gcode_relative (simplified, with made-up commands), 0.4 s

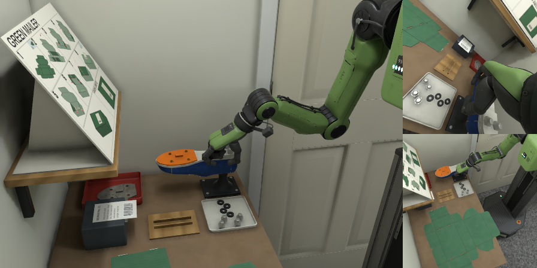R 443 -261 924, -3 -13 -99, 98 -20 0, 19, tips 17 23 107, 17 70 107, 6 44 74, -10 40 66. Base. Camera 776 566 1494, -28 -84 -46, -95 31 0

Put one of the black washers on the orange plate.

G91 G1 X0.7 Y-3.0 Z-82.0 A1.7 B-0.2 C1.3 S18.9
